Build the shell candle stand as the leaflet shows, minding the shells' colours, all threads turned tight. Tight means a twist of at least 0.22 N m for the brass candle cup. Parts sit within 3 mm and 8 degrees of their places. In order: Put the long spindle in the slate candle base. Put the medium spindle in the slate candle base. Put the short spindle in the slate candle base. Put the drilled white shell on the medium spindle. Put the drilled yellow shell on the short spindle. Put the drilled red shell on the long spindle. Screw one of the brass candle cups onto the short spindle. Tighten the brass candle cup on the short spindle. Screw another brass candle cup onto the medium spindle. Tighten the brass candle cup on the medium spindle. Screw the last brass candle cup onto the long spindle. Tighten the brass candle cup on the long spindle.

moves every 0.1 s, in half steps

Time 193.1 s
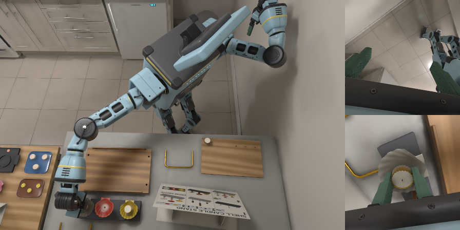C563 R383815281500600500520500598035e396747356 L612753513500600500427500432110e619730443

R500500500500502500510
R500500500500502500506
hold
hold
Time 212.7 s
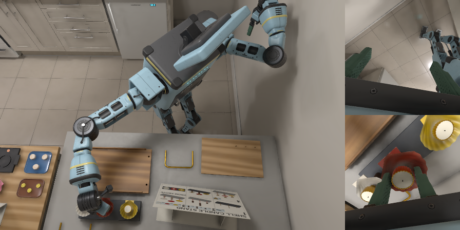C563 R410806280501600500586499449043e396747356 L612753513500600500427500432110e619730443

R500500500500398500500
R500500500501434501500
hold
hold
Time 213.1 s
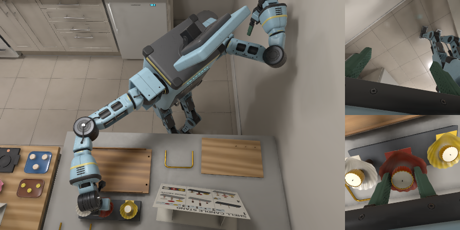C563 R410806280500600500600500496043e397747356 L612753513500600500427500432110e619730443

R500500500500500500487
hold
hold
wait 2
R500500500500500500490
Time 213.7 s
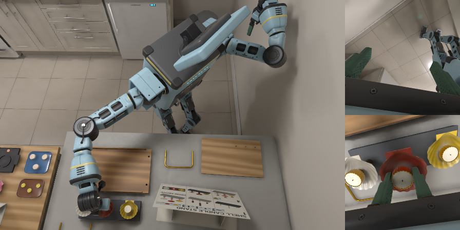C563 R410806280500600500600500497035e397747356 L612753513500600500427500432110e619730443

hold
hold
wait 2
R500500500500546500500e498508504
R500500500500592500500
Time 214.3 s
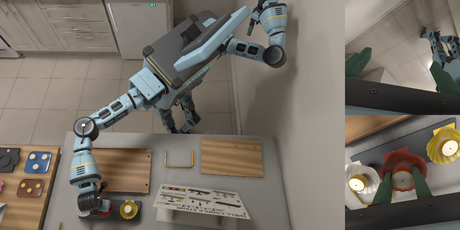C563 R410806280500600500597500474035e397747356 L612753513500600500427500432110e619730443

R500500500500608500500
R500500500500610500500
R500500500500610500500
R500500500500610500500
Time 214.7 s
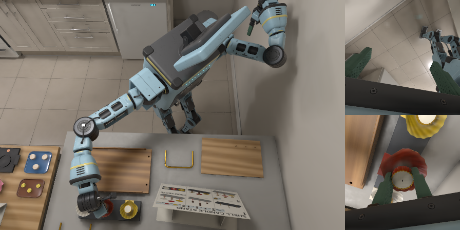C563 R410806280501600500548500412035e397747356 L612753513500600500427500432110e619730443

R500500500500610500500e499506501
R500500500500610500500
R500500500500610500500
R500500500500608500500
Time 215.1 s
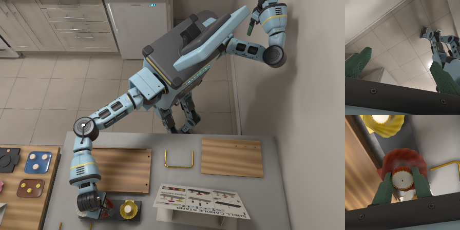C563 R410806280501600500469500405035e397747356 L612753513500600500427500432110e618730443

R500500500500610500500
R500500500500610500500
R500500500500610500500e499506501
R500500500500610500500
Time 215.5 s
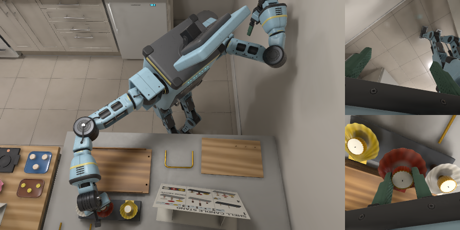C563 R410806280501600500410501457035e396747356 L612753513500600500427500432110e619730443

R500500500500610500500
R500500500500608500500
R500500500500608500500
R500500500500610500500
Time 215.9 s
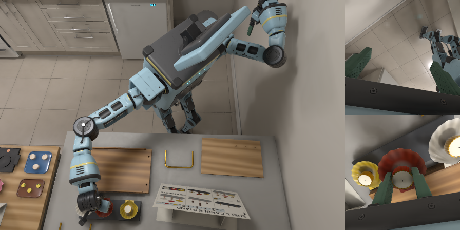C563 R410806280501600499406501535035e396747356 L612753513500600500427500432110e619730443

R500500500500610500500e500502500
R500500500500610500500
R500500500500610500500
R500500500500610500500
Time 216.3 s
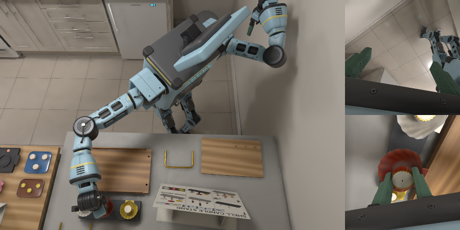C563 R410806280501600499452501588035e396746356 L612753513500600500427500432110e619730443

R500500500500610500500e500502500
R500500500500610500500
R500500500500610500500
R500500500500610500500
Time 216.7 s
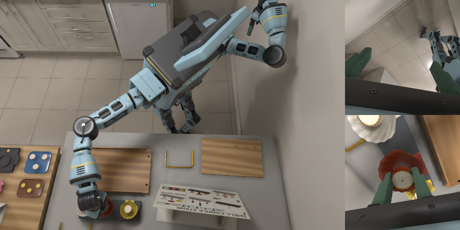C563 R410806280500600499530501595035e397746356 L612753513500600500427500432110e619730443

R500500500500610500500e500504500
R500500500500604500510
R500500500500564500509
R500500500500524500500
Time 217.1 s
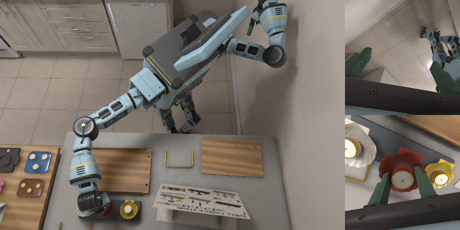C563 R410806280500600500583500555044e397746356 L612753513500600500427500432110e619730443

hold
R500500500500492500500
R500500500500454500500
R500500500500414500500
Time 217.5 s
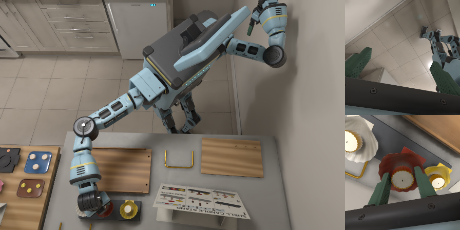C563 R410806280500600500570500571044e397746356 L612753513500600500427500432110e619730443

R500500500500394500500
R500500500500392500500e499506501
R500500500500390500500
R500500500500390500500
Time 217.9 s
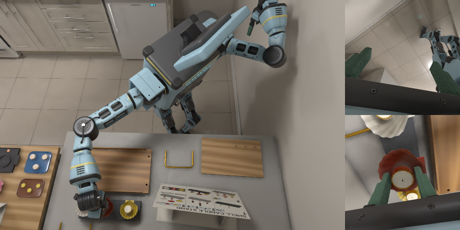C563 R410806280501600499508501600044e396747356 L612753513500600500427500432110e619730443

R500500500500390500500
R500500500500390500500
R500500500500390500500
R500500500500390500500e500506497
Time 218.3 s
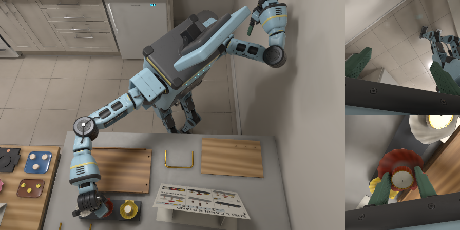C563 R410806280501600499426501567044e397746356 L612753513500600500427500432110e619730443

R500500500500392500500
R501500499500390500500
R500500500500390500500
R500500500500390500500
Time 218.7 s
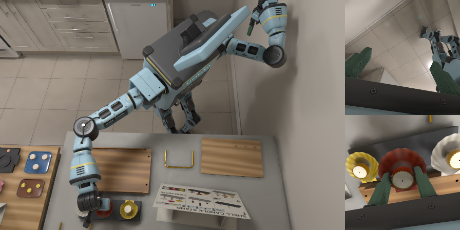C563 R410806280501600500400501492044e397747356 L612753513500600500427500432110e619730443

R499500501500392500500e499506501
R500500500500390500500
R500500500500390500500
R500500500500390500500
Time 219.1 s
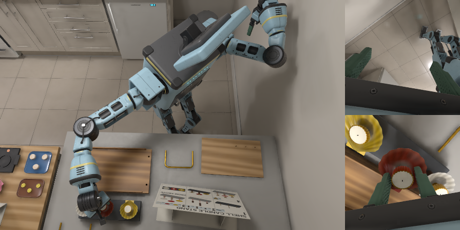C563 R410806280501600500437500422044e397747356 L612753513500600500427500432110e619730443

R500500500500392500500
R500500500500390500500
R500500500500390500500e498506504
R500500500500390500500
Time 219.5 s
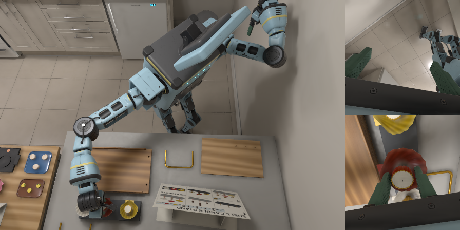C563 R410806280501600500512500401044e397747356 L612753513500600500427500432110e619730443

R500500500500390500500
R500500500500390500500
R500500500500390500500
R500500500500392500500
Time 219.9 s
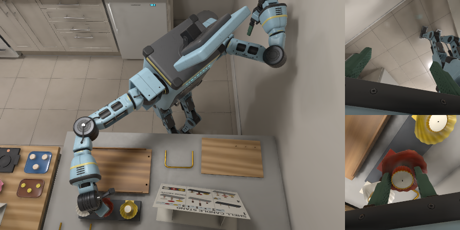C563 R410806280501600500581499441044e397747356 L612753513500600500427500432110e619730443

R500500500500392500500e500506497
R500500500500398500500
R500500500500434500500
hold
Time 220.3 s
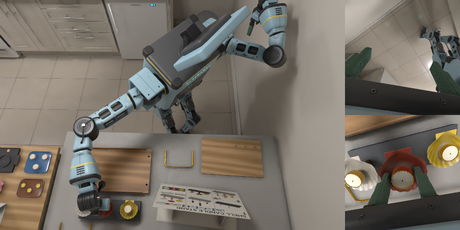C563 R410806280501600499600499496044e396747356 L612753513500600500427500432110e619730443

hold
R500500500501500501486
hold
hold
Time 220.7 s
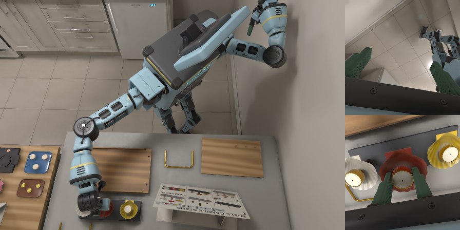C563 R410806280500600500600500497035e397747356 L612753513500600500427500432110e619730443

hold
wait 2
R500500500500546500490
R500500500500592500500
R500500500500610500500
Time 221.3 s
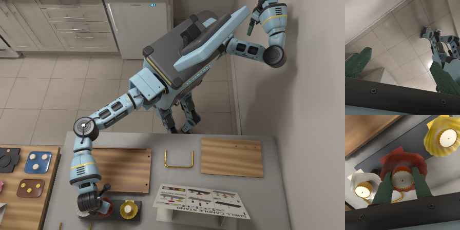C563 R410806280500600500593500464035e397747356 L612753513500600500427500432110e619730443

R500500500500608500500e498504504
R500500500500608500500
R500500500500610500500
R500500500500610500500
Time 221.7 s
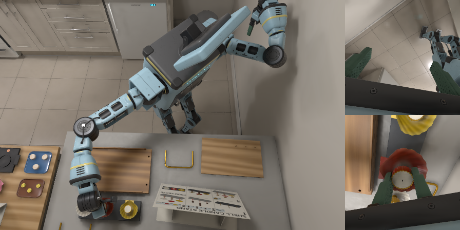C563 R410806280501600500530500405035e397747356 L612753513500600500427500432110e619730443

R500500500500610500500
R500500500500610500500e499504501
R500500500500610500500
R500500500500610500500
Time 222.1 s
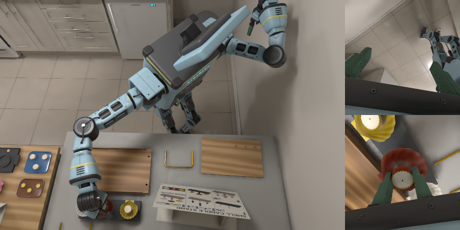C563 R410806280501600500451500413035e397747356 L612753513500600500427500432110e619730443

R500500500500610500500
R500500500500610500500
R500500500500610500500e499506501
R500500500500610500500
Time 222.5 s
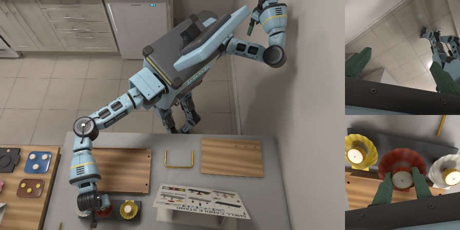C563 R410806280501600499406501466035e396747356 L612753513500600500427500432110e619730443

R500500500500610500500
R500500500500610500500
R500500500500610500500
R500500500500608500500
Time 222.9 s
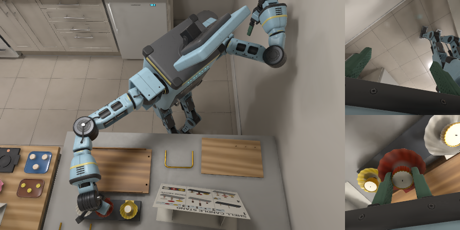C563 R410806280501600499415501553035e396747356 L612753513500600500427500432110e619730443

R500500500500610500500
R500500500500612500500e500504500
R500500500500610500500
R500500500500608500500
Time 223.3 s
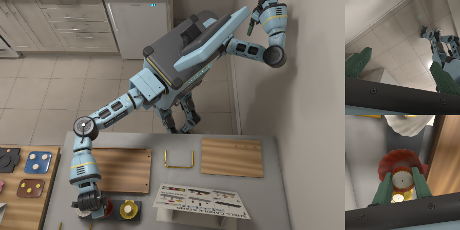C563 R410806280500600499471501596035e396747356 L612753513500600500427500432110e619730443

R500500500500610500500
R500500500500612500500
R500500500500610500500e500504500
R500500500500608500500
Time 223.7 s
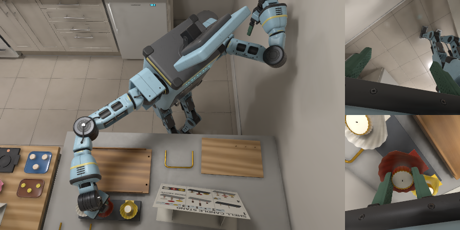C563 R410806280500600500558500581035e397746356 L612753513500600500427500432110e619730443

R500500500500602500510
R500500500500564500509
R500500500500524500500
hold
